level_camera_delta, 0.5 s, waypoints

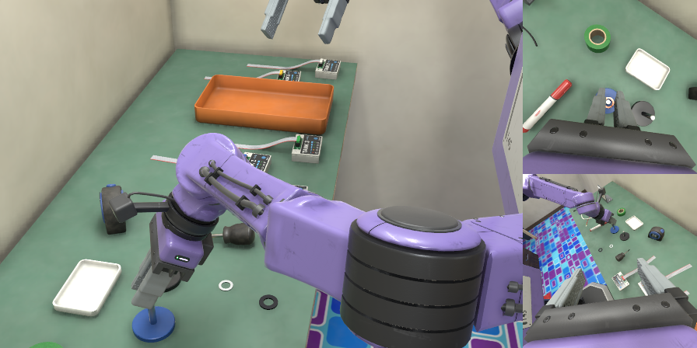R 54 345 887, -34 64 -68, -83 14 55, 94. L -160 582 559, -49 86 -10, -19 0 98, 19. Camera 653, 0 57 82, 100 1 0

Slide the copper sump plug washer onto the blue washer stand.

R500500500 L500516500500500500496
